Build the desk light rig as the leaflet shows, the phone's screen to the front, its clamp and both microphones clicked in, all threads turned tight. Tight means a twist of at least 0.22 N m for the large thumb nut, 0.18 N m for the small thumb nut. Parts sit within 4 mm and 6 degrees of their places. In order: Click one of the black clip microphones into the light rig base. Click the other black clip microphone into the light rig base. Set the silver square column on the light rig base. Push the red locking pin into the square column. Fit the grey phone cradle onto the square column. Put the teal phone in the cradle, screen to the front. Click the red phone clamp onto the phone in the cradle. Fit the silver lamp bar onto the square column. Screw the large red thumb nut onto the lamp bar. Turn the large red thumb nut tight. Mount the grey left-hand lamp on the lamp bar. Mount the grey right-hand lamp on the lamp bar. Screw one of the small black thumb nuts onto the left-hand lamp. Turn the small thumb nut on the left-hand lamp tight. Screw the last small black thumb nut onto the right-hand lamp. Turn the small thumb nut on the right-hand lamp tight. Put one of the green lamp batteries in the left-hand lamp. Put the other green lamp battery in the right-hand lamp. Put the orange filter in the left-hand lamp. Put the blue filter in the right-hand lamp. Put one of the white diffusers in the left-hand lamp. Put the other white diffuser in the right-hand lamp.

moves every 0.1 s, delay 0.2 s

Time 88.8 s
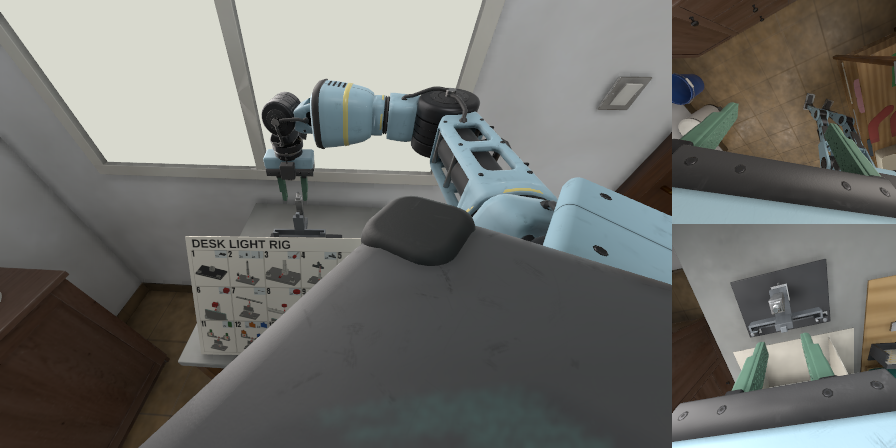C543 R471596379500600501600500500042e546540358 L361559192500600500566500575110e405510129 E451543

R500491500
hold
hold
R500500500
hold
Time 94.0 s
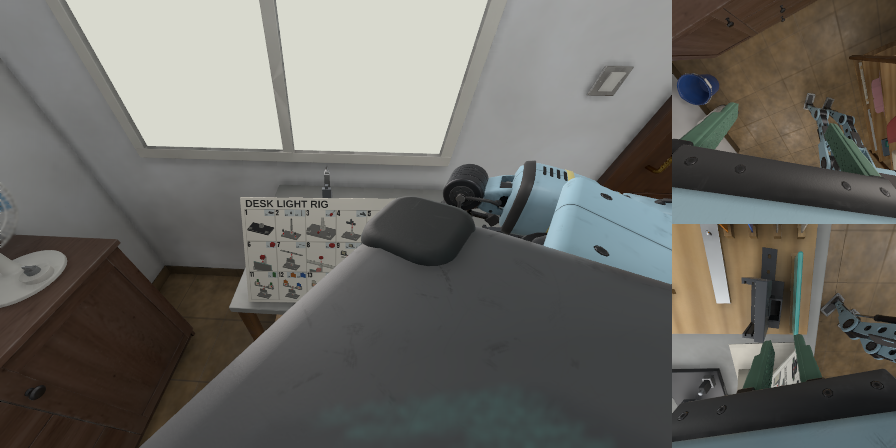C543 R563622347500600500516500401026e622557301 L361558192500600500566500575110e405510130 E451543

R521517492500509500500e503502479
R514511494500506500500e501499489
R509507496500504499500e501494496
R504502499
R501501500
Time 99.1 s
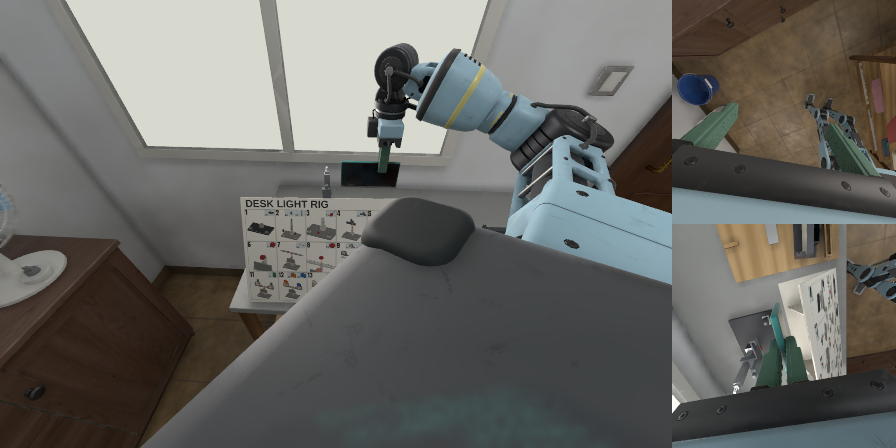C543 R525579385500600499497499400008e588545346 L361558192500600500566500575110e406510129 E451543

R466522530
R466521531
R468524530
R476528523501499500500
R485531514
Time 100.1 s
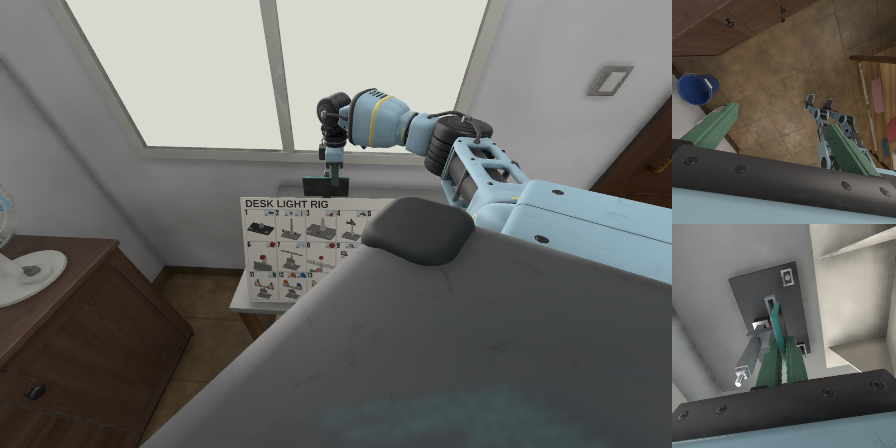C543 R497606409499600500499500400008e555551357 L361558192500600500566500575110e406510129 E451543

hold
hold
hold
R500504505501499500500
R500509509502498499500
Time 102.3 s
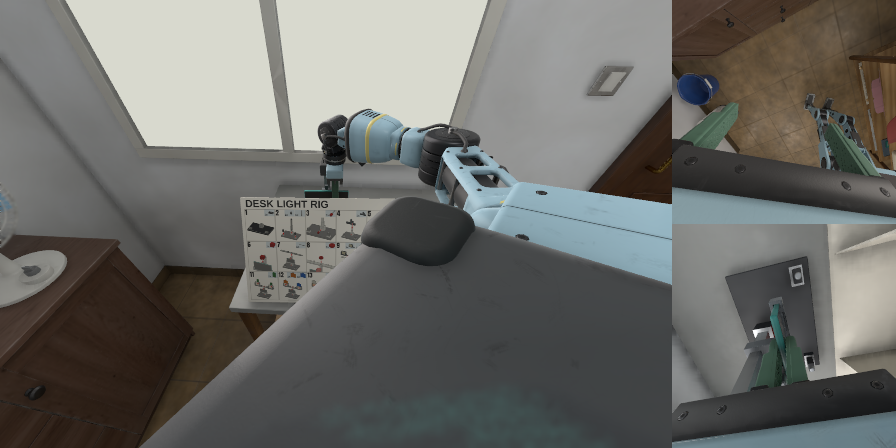C543 R497619412500600502500502400008e552556358 L361558192500600500566500575110e405510129 E451543

hold
hold
hold
hold
hold
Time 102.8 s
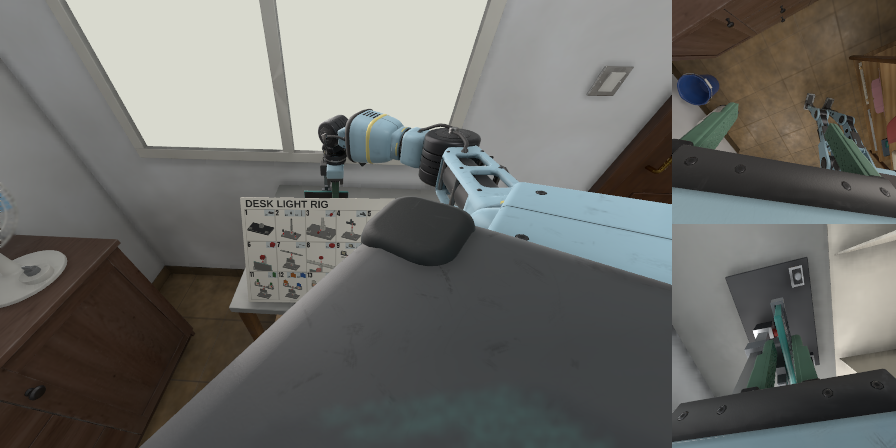C543 R497619412500600502500502400021e553556358 L361558192500600500566500575110e405510129 E451543

hold
R499482500
R501464499
R511462496500497500500
R523472492500494500500
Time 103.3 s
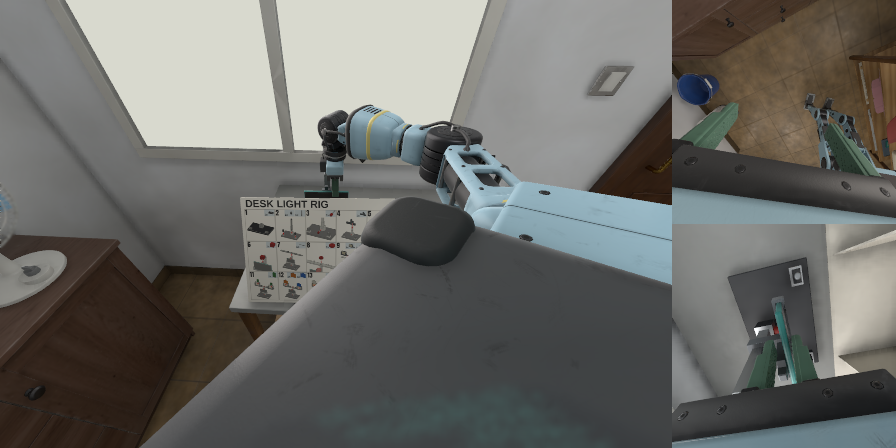C543 R497614412500600502500502400021e553555357 L361558192500600500566500575110e406510129 E451543

R535487488500491500500
R544501485499489500500
R548508483499488500500
R548509483499487500530
R548509483499487500500
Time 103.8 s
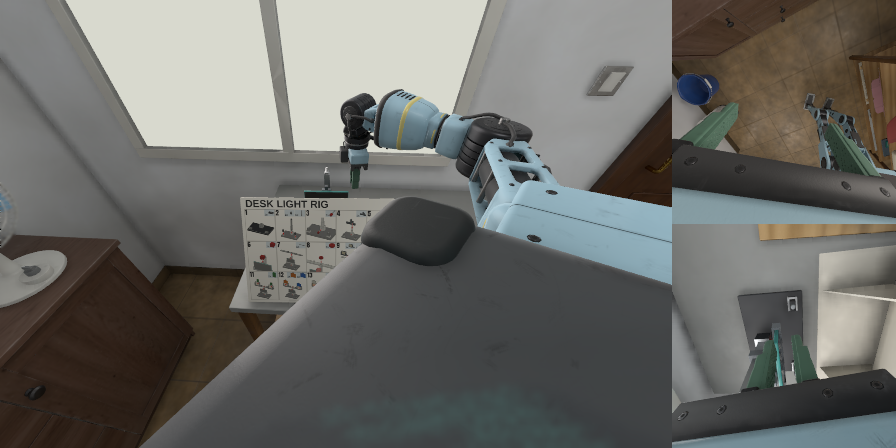C543 R514605406500600502516502401021e570551354 L361558192500600500566500575110e405510129 E451543

R548508483499488500500
R548508483499488500500
R548509484499487500500
R547510484500487500500e532494473
R547510483500488500500
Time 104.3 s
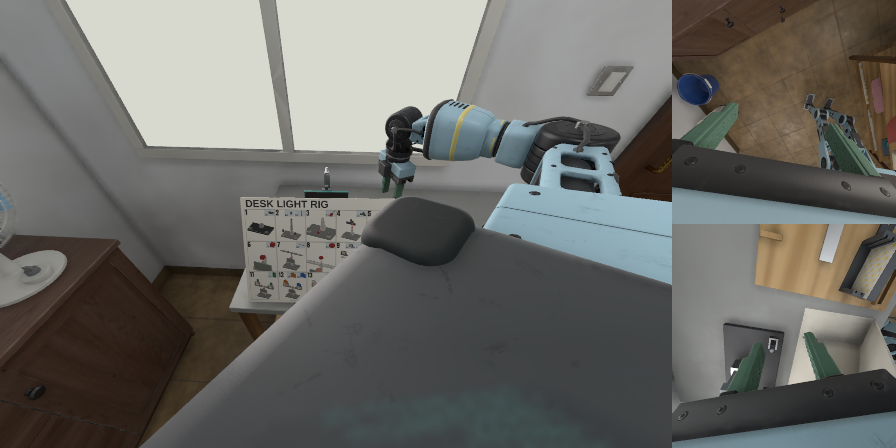C543 R541610397499600501539501408051e593547342 L361558192500600500566500575110e405510129 E451543

R547510483499488500500
R548512483499488499500
R547511484500488500500
R547511484500488500500e519495472
R547511484500488500500e517497473
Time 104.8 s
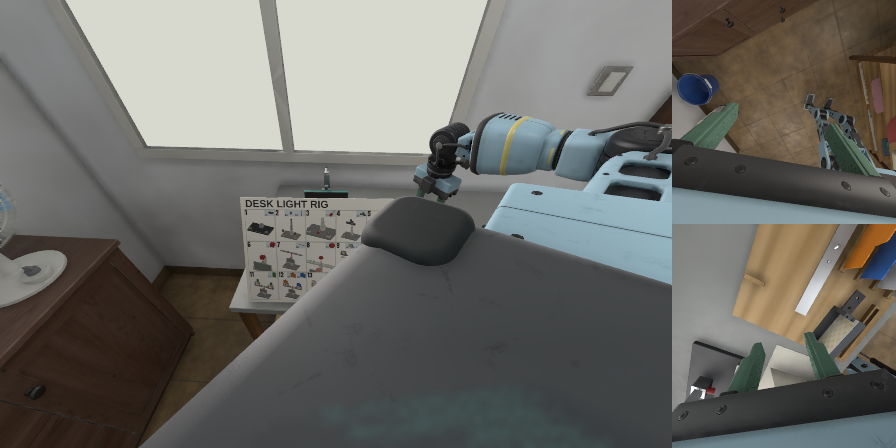C543 R568616388499600501560501420051e609543327 L361559192500600500566500575110e405510129 E451543

R547511484500488500500e515497474
R547511484500487499500e513497475
R547511484499487499500e511498477
R547511484499488500500e509499478
R548511483500488500500e508500479
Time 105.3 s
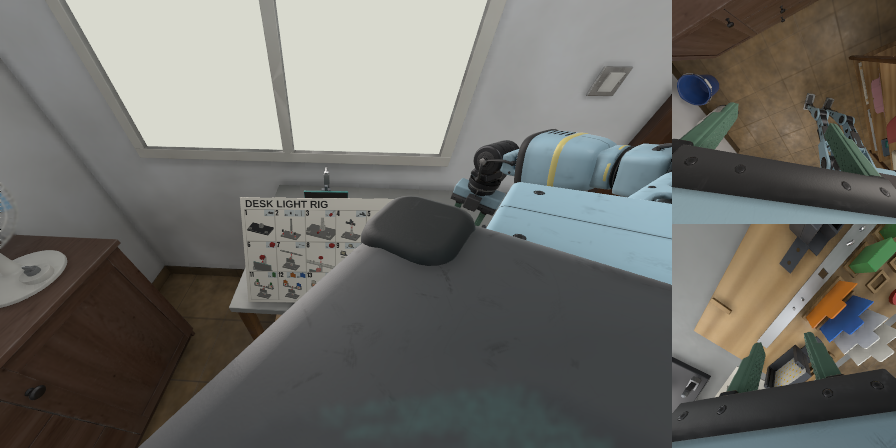C543 R594623380499600501578501437051e618541312 L361559192500600500566500575110e405510130 E451543

R548511483500488500500e507502481
R547510484500488500500e507504483
R547511484500487499500e506506485
R547512484500487499500e504508487
R547512483500488500500e503509489
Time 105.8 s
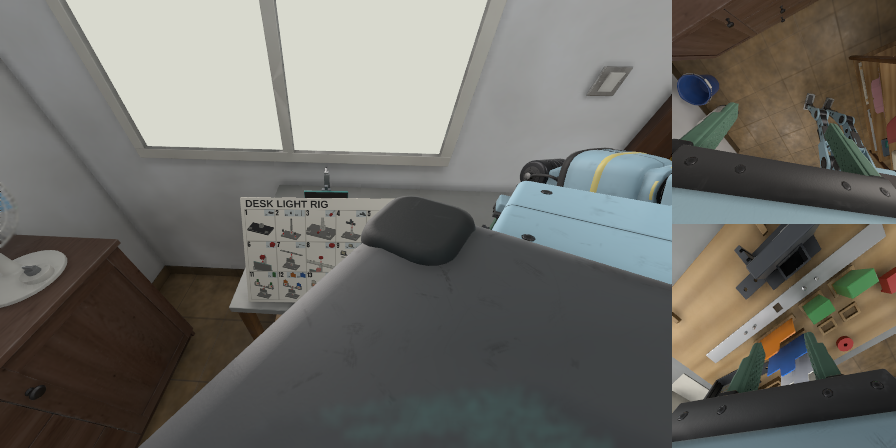C543 R620629371499600500590501456051e622542301 L360559192500600500566500575110e405510130 E451543

R547511484500488500500e502511491
R547511484500487499500e502514494
R547512483500487499500e501516497
R546512484500488499500e500518501
R542512486500489499500
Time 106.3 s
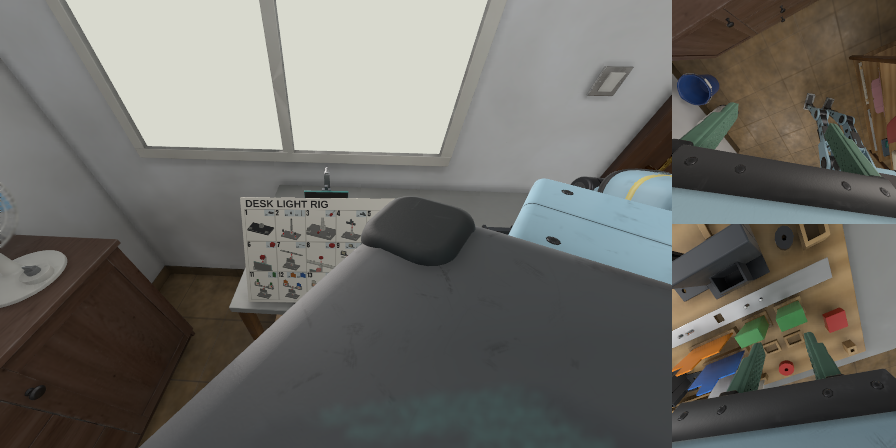C543 R647635362499600500598501479051e624548295 L361558192500600500566500575110e405510129 E451543

R531513490500491500500
R520513493500494500500
R510511497500497499500
R505509499
hold
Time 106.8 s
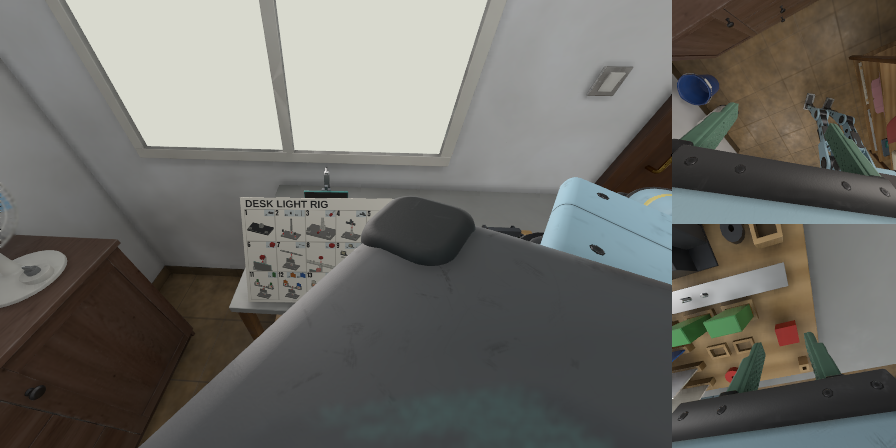C543 R664642356499600500600501495051e623558298 L361559192500600500566500575110e405510129 E451543

hold
hold
hold
R499512499
R498522498501500500500
R498522499
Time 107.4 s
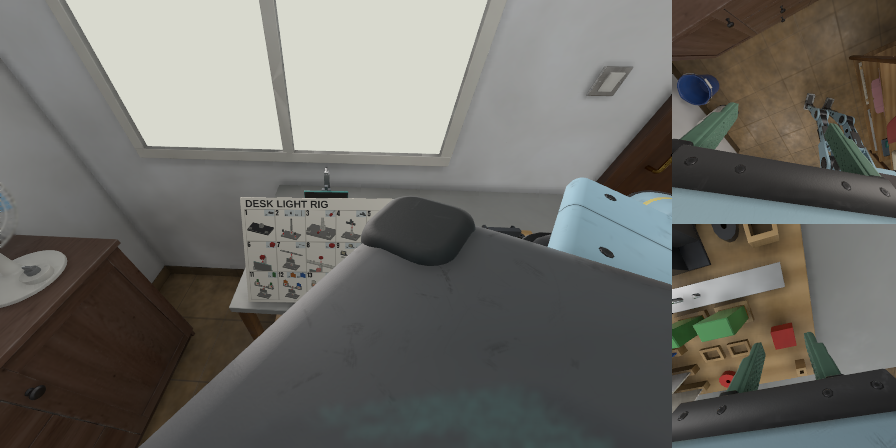C543 R665644356500600500600500495051e622560299 L361559192500600500566500575110e405510129 E451543

R500518499
R500512500
R500508499
hold
R500501500
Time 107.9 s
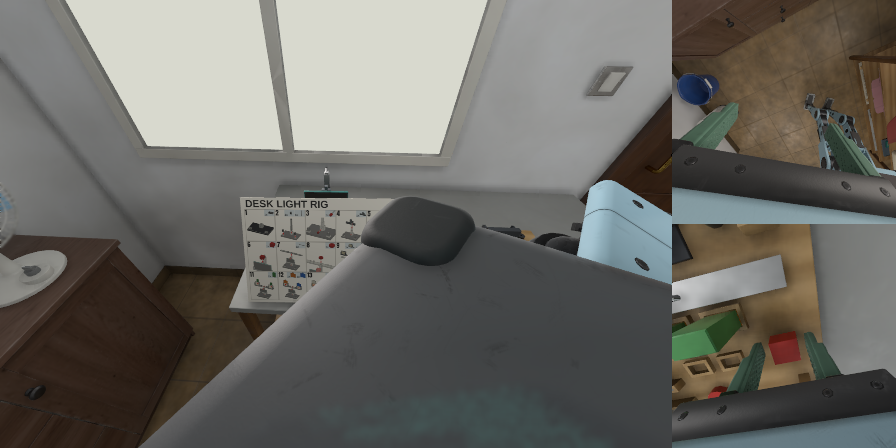C543 R665654355500600501600500495051e620566301 L361558192500600500566500575110e405510129 E451543

R500500500500500500460
R500500500500500500460
R500500500500500500460
R500500500500500500467
hold
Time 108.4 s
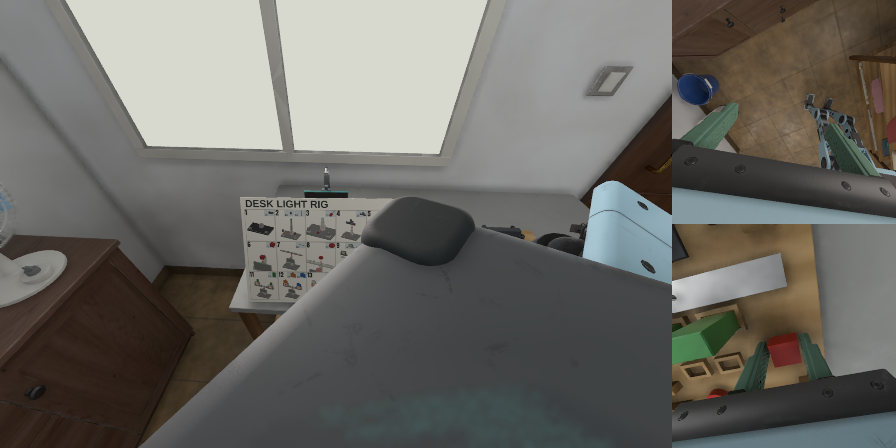C543 R665655355500600501600500495033e620567301 L361559192500600500566500575110e405510129 E451543

hold
R498482500
R495464502
R482459506e510467484
R469464511e507469486
R460472514e504473491
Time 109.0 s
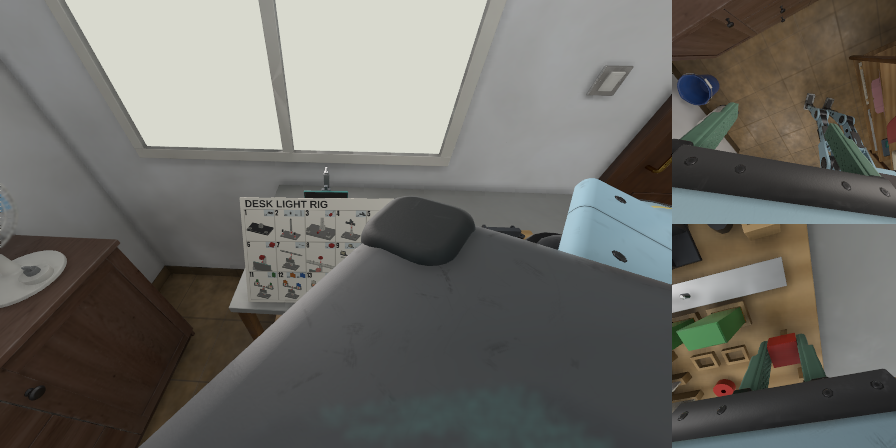C543 R664647356500600501600500496032e622560298 L361558192500600500566500575110e405510129 E451543

R455480516e502478498
R453485517e500483503
R452488518500499501500e499487507
R452489517499499501500e497489510
R451488517e496491512
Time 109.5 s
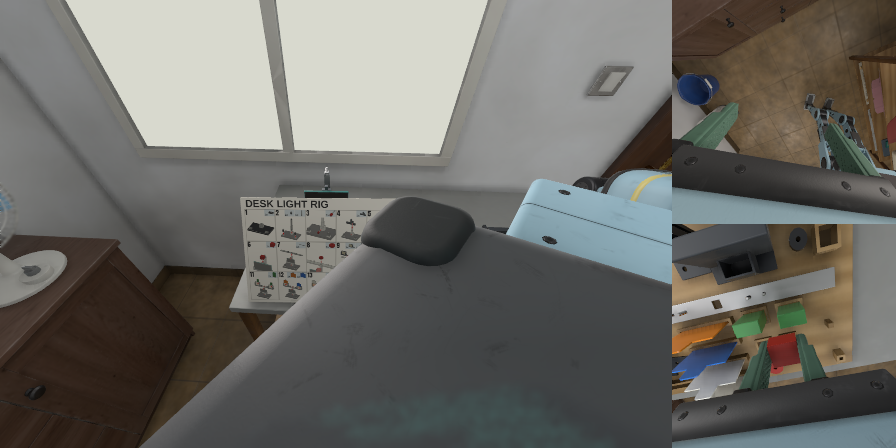C543 R642633363500600501600500496032e624546294 L361558192500600500566500575110e406510129 E451543

R452489517e495493515
R452490517e495495517
R451491517e494497519
R452491517499499500500e492499521
R452492517e491500523
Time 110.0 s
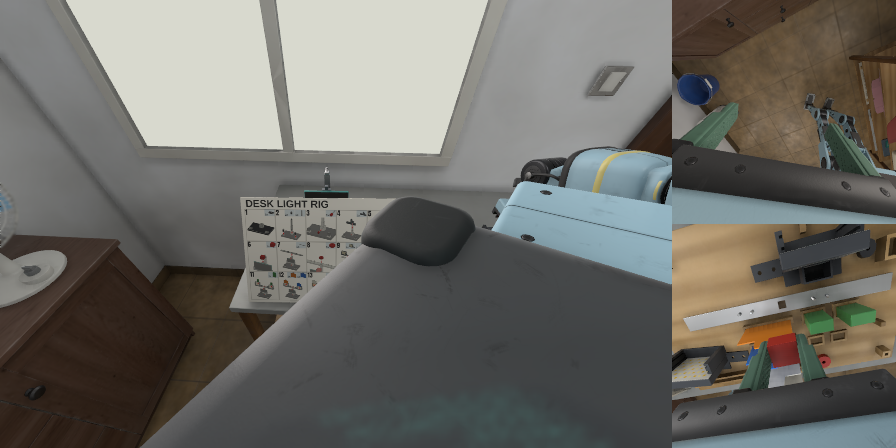C543 R615627372500600500600500496032e622541301 L361558192500600500566500575110e406510129 E451543

R451491517e490502524
R452491517e488503525
R452492517e486504527
R451491518500499501500e484505528
R451490517e481506530
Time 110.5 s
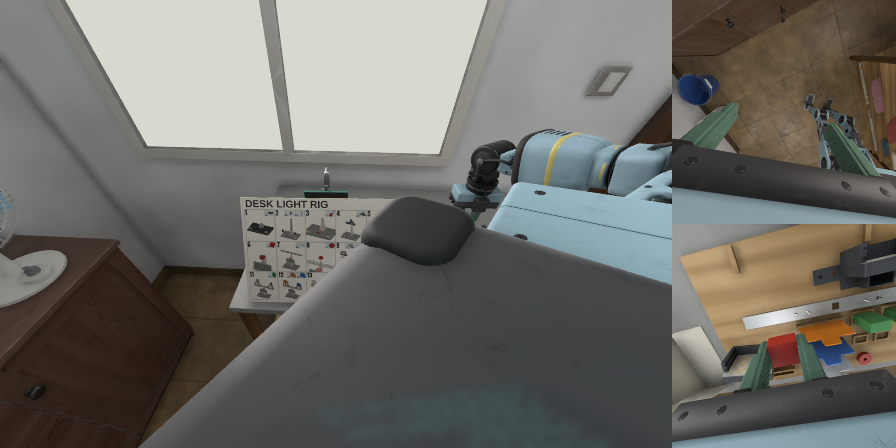C543 R588622381500600499600500497032e617542314 L361559192500600500566500575110e405510130 E451543

R452492516e478507531
R452491517500500500500e477506529
R452491517e475508529
R452491517499499500500
R451490518
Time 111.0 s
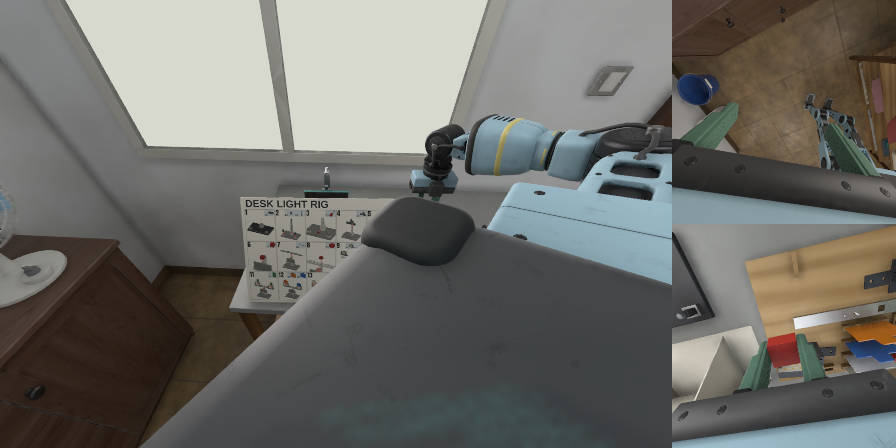C543 R561616390500600498600500498032e606544330 L361558192500600500566500575110e406510129 E451543

R452493517
R451491517
R451490517
R452491517500499500500
R452491517
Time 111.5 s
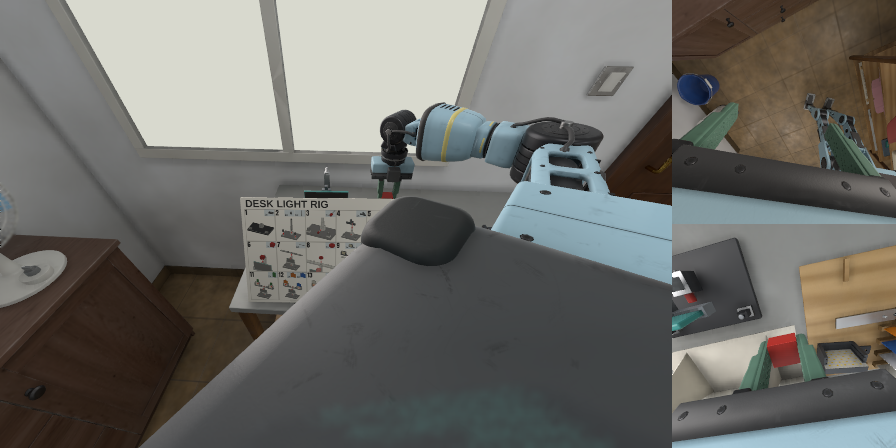C543 R534612399500600497600500499032e588549346 L361558192500600500566500575110e405510129 E451543

R451491517e453500518
R451492517e451498515
R452492517
R456494515
R465496513500499500500
